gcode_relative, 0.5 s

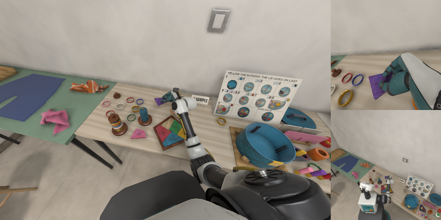R 623 -188 90, 42 72 -56, 87 -50 0, 4, tips 15 32 125, 16 59 126, 7 43 70, -10 40 62, -22 40 56. Base. Head -18 47. Camera 92 -28 621, 62 -21 -76, -31 -95 1

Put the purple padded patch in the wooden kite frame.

G91 G1 X-93.5 Y3.8 Z-2.6 A-4.3 B2.0 C17.6 S0.0
